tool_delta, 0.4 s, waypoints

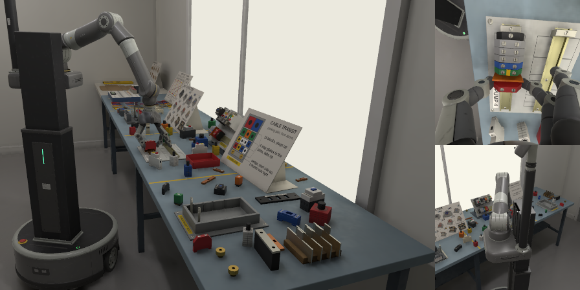R -330 553 1824, 0 100 1, 93 -1 38, 49, tips 0 -37 175, 30 95 176, 0 35 178, -30 95 176. Base. Camera 608, 1 29 96, 100 -3 0

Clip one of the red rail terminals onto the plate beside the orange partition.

R502499508499501501485t500524493i500500500m500462486r500500500 B500500500
